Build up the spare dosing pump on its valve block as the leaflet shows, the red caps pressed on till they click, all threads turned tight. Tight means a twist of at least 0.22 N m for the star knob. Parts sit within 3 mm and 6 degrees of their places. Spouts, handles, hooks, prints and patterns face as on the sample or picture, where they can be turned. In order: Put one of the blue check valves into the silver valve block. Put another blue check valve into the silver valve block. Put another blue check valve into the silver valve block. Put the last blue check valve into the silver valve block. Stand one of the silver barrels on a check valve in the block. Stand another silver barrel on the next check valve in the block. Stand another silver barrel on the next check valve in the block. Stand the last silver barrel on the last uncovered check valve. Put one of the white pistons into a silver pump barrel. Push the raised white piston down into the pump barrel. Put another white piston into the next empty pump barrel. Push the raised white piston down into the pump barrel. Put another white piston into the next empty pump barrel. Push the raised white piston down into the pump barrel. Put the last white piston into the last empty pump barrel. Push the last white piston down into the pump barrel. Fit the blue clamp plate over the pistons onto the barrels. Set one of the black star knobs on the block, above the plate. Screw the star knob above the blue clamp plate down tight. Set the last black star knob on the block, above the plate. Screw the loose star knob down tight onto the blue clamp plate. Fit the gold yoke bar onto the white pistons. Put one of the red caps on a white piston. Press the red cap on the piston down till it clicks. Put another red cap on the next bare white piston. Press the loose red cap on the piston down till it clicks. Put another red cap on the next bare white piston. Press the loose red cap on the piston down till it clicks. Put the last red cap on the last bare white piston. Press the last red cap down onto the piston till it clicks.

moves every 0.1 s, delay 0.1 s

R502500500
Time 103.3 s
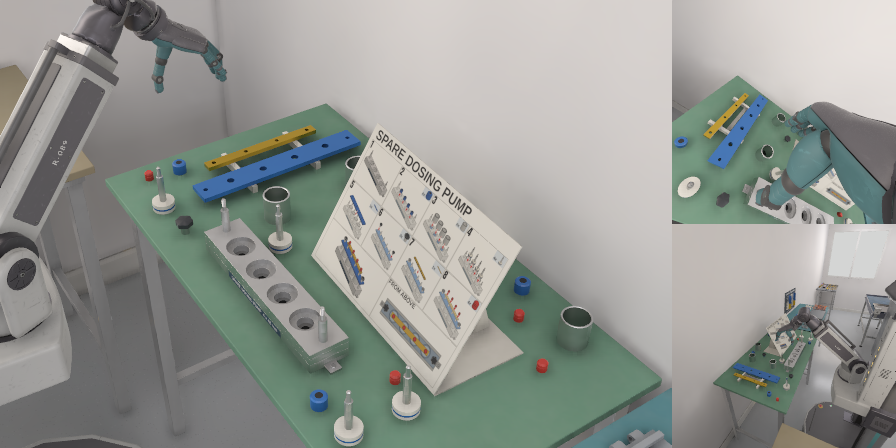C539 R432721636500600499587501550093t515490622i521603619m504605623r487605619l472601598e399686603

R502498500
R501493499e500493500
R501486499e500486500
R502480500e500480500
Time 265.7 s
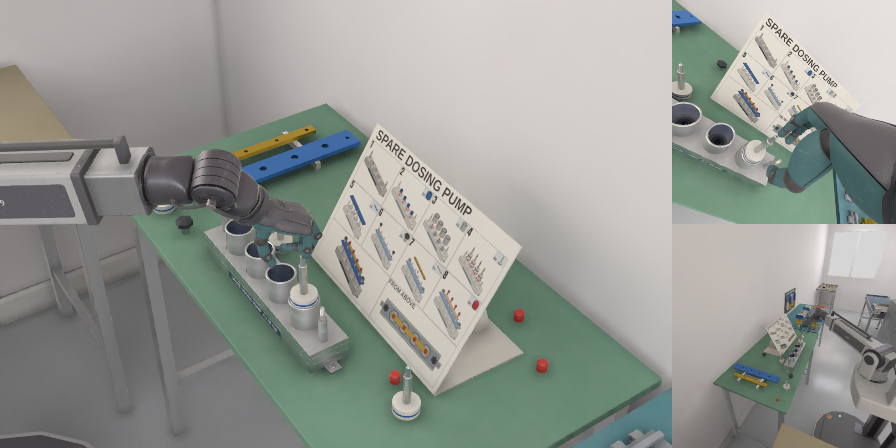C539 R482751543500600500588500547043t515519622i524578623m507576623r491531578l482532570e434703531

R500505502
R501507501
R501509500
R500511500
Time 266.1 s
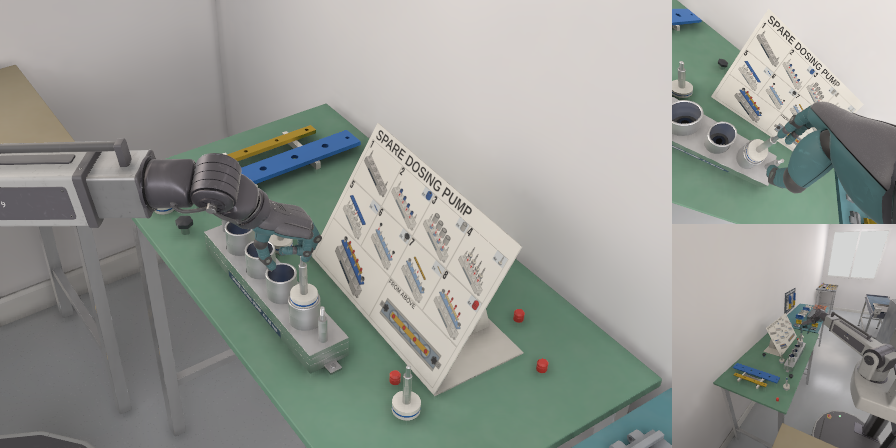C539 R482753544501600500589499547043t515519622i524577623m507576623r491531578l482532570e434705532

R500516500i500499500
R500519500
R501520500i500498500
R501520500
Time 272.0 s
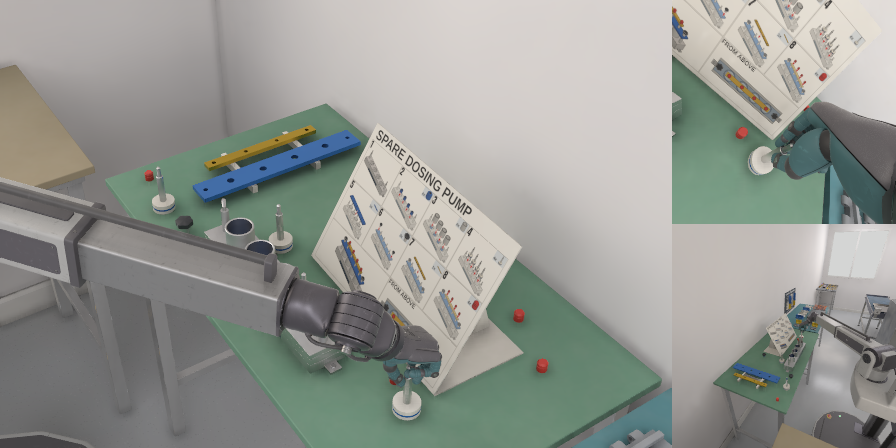C539 R530784507500600500581500558007t516537623i521559622m504559623r491531578l482533571e486731496

Rt500510497i500492498m501494498
Rt500513496
Rt500515495i499494498
Rt500516494m500495498
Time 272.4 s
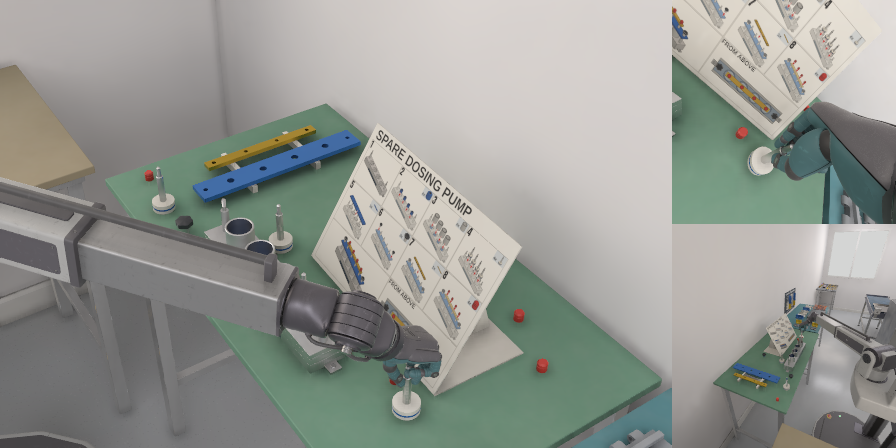C539 R530784507500600500581500558006t515537623i522557622m505558623r491531578l482533571e486731496

R500499501
R500494501
R500487501
R500477501
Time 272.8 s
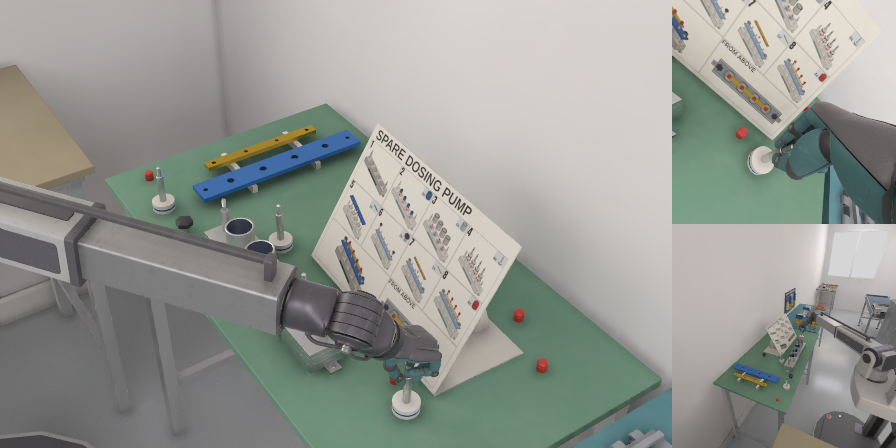C539 R530783507500600500581500558005t515537623i521558622m504558623r491531578l482533571e486730496

R500469503
R498461508500499500500
R496457515
R493461527500499500500t498502499
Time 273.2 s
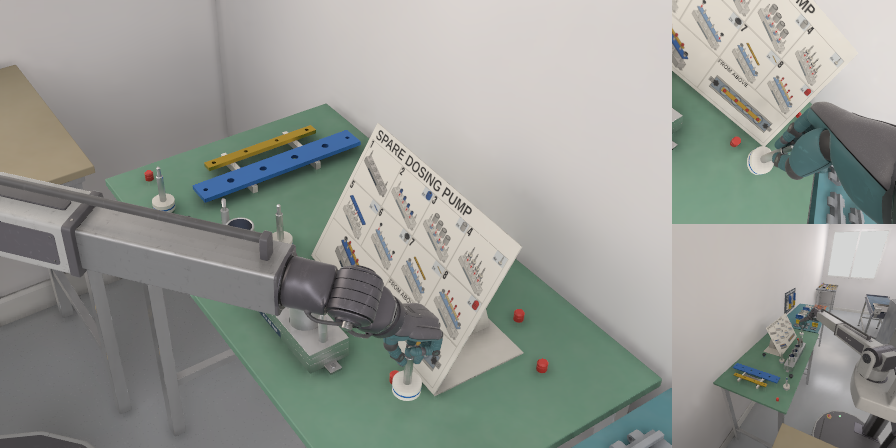C539 R529768509500600500581500559003t515540622i521555621m504561624r491531578l482533571e485715499

R489469538i500499500m501490496
R486480545500499501500i500497499m501491497
R483489548t497504498i500497499
R479495548500499500500t498508497
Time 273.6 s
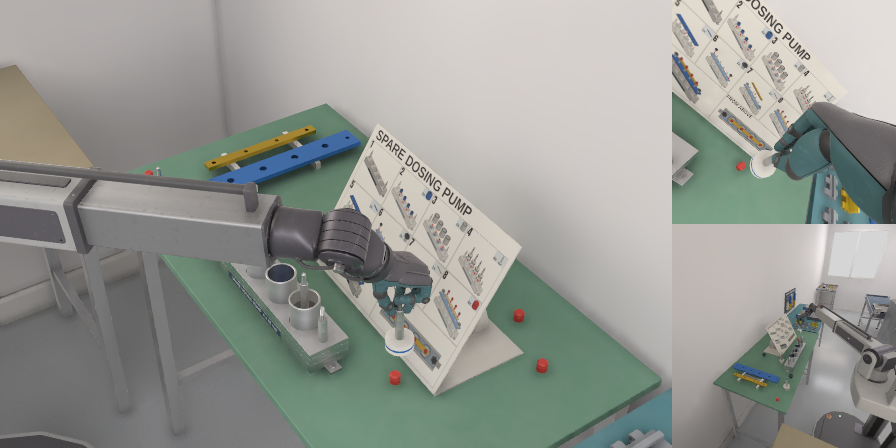C539 R524756525499600500580501560004t515536623i521551620m505559624r491531578l482533571e479706515

R476497546500499500500t498511495
R472499544
R468499541500499501500
R464498537500498500500
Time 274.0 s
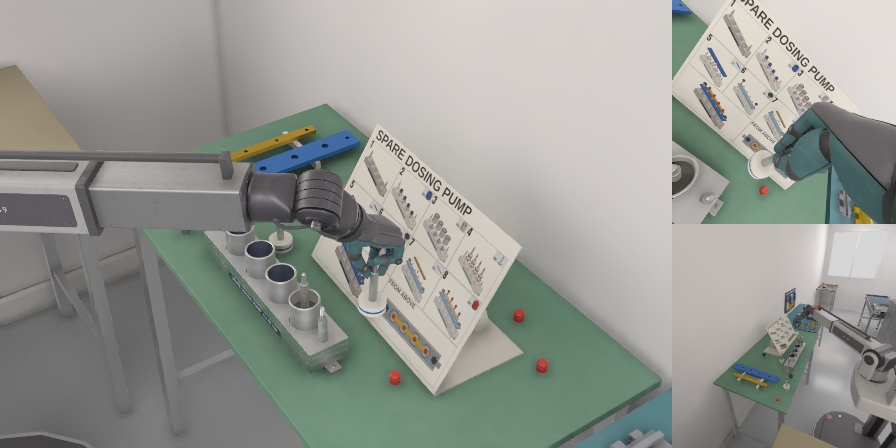C539 R513755545500600499579501561002t514538622i521550620m505560625r491531578l482533571e466706531

R461499533
R457500528500499501500
R456500525
R459501520500499501500
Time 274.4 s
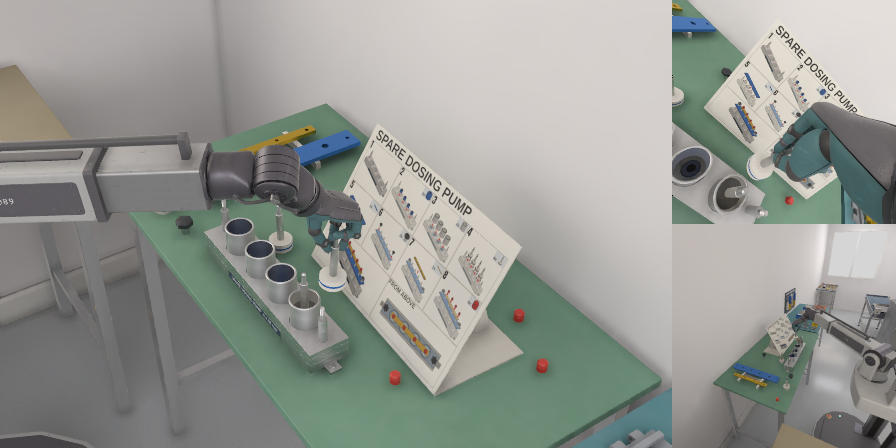C539 R495755558500600499578501562002t514538622i521550620m505560625r491531578l482533571e448706542

R463502517
R470503512
R477504509
R485505506
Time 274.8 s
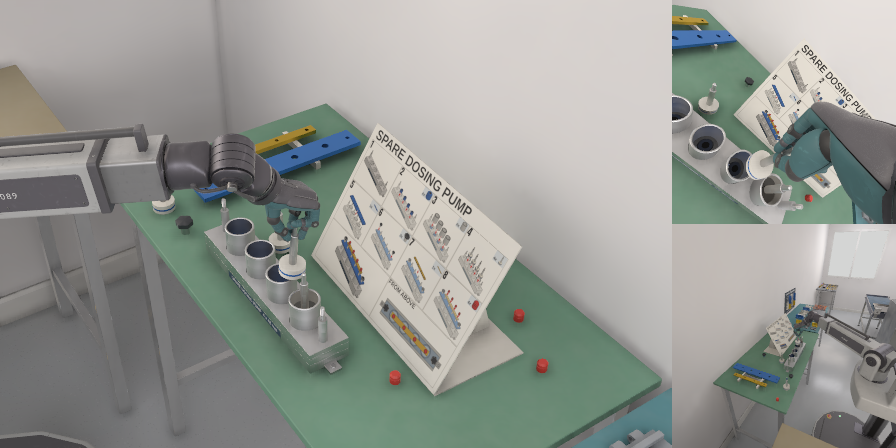C539 R480756565499600498578501563002t514538622i521550620m505560625r491531578l482533571e435707546

R492505504
R498503502
hold
R501500500
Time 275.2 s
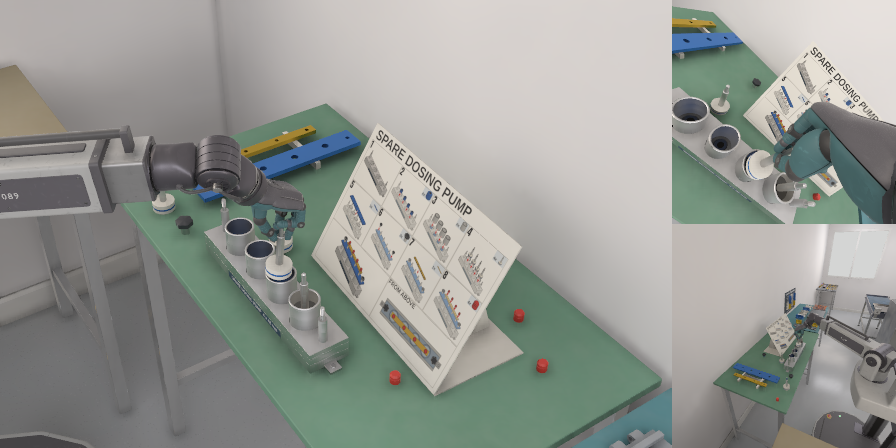C539 R476757566499600499578502563002t514538622i521550620m505560625r491531578l482533571e433708547

hold
hold
hold
hold
R501500499
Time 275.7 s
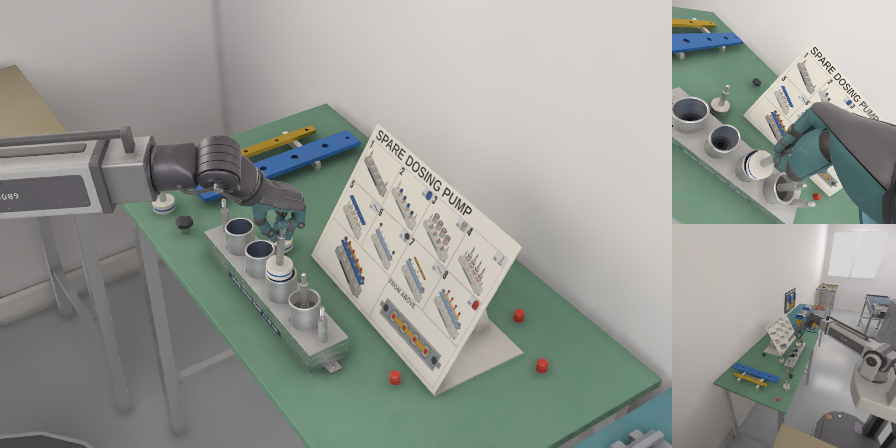C539 R476758566499600499578502563002t514538622i521550620m505560625r491531578l482533571e433709547

hold
R501500500
hold
hold
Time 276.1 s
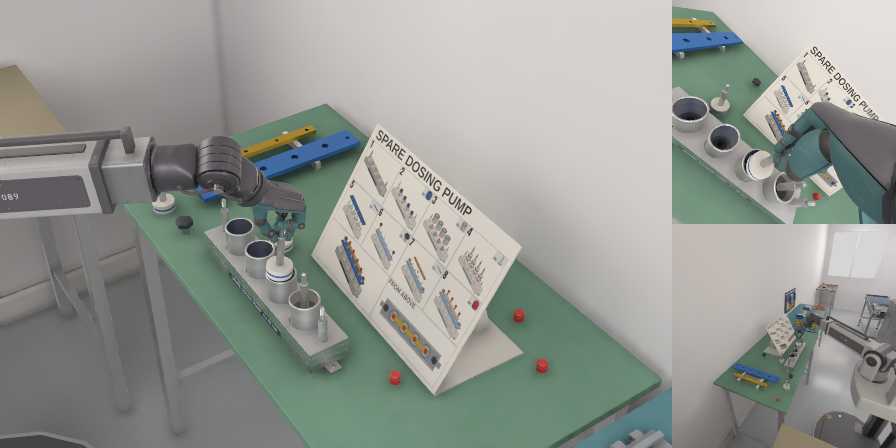C539 R476758566499600499578502563002t514538622i521550620m505560625r491531578l482533571e433709547

R500500501501500498500
R499500501503500497500
R498501500503500496500
R499501500503500496500
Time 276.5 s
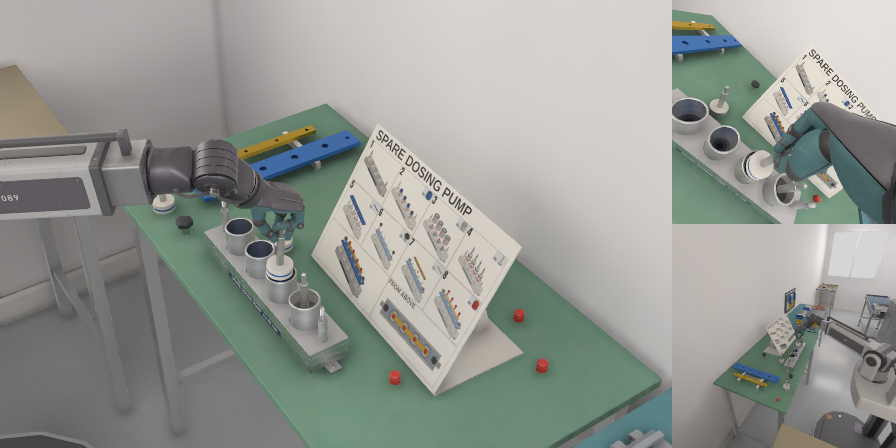C539 R476758566503600502578496563002t514538622i521550620m505560625r491531578l482533571e430710546

R499501501503500496500
R499501501503500497500
R499503500502500498500
R500503500
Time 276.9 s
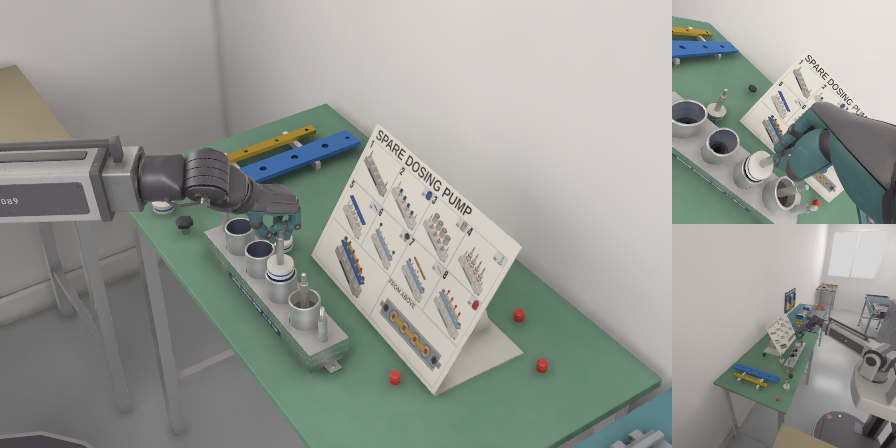C539 R475759566508600506577490562002t514538622i521550620m505560625r491531578l482533571e427712544

R501504501
R501506501
R501507500
R501508500t498502501
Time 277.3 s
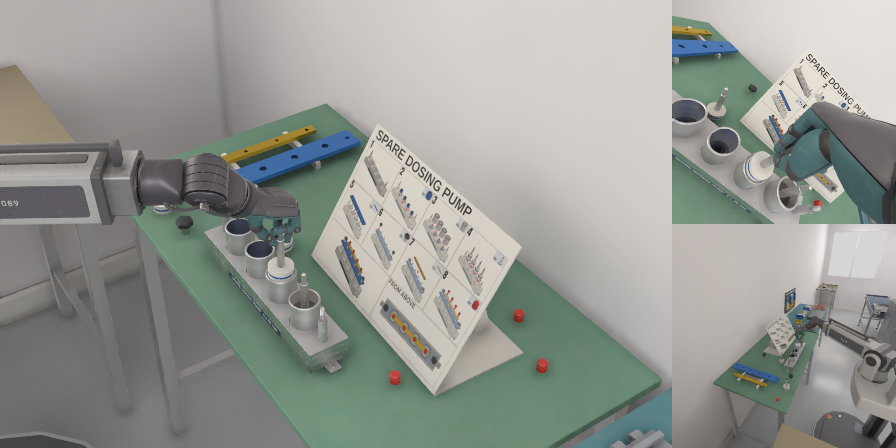C539 R475760566508599506578490562001t514539621i521550620m505561625r491531578l482533571e427714544

R501508500t498503501
R501508500t498505501
Rt499508499
Rt500510497
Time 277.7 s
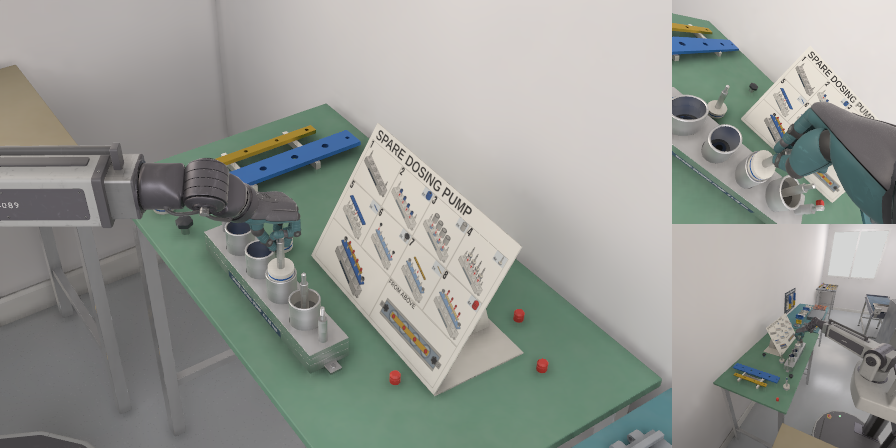C539 R475762566508599506577490562002t513538624i521550619m505560624r491531578l482533571e427715544

R501503500t500510496
hold
R501502501
R501498501
R501494501
R501492500
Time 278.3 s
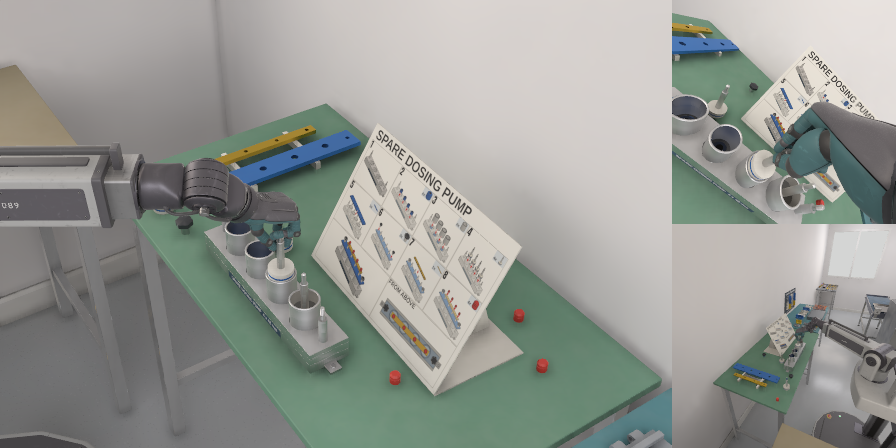C539 R475762566508600506577490562002t514538623i521550619m505560625r491531578l482533571e427714544

R501492500
hold
R500497501
hold
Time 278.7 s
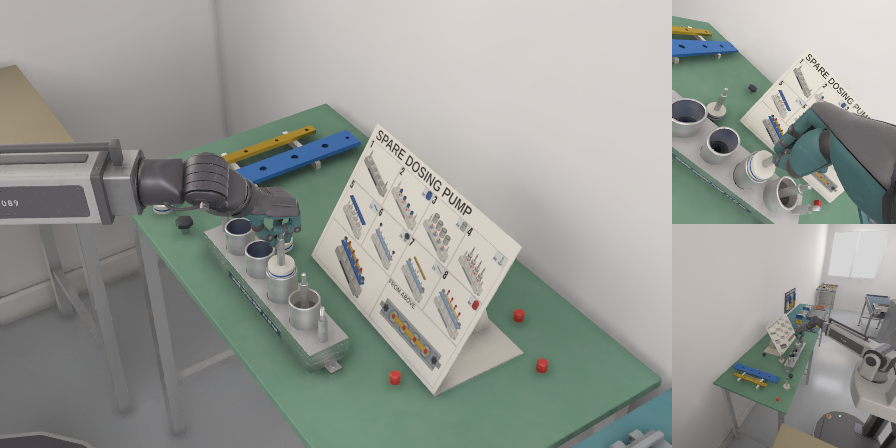C539 R475760566508600506578490562002t514539623i521550619m505561625r491531578l482533571e427713544

hold
R501499500
hold
R501500500502500500500
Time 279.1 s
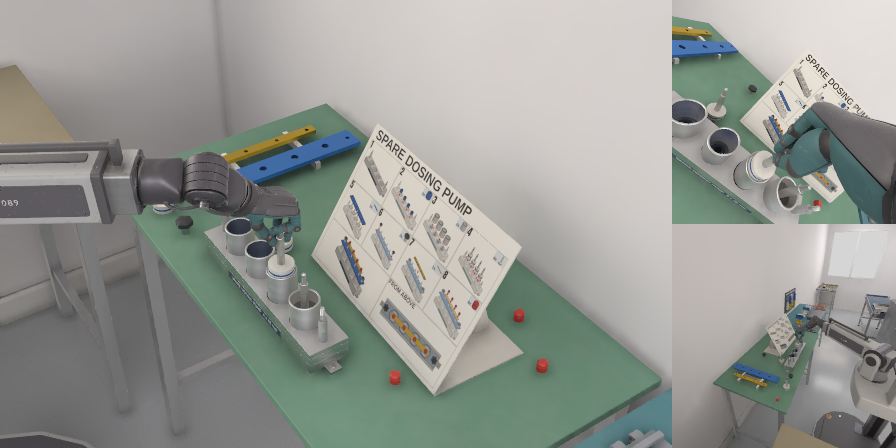C539 R475759566508600506578490562002t514539623i521550619m505561625r491531578l482533571e427713544

R500501499504500500500
R500502499
R500502500
R501503501
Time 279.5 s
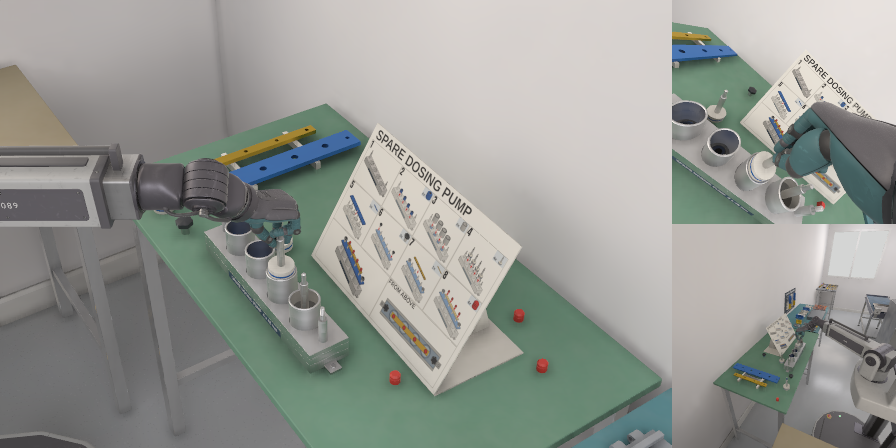C539 R475761566508599510578488562002t514539623i521550619m505561625r491531578l482533571e427714543

R501505501
R500506500
R500506500
R501507501
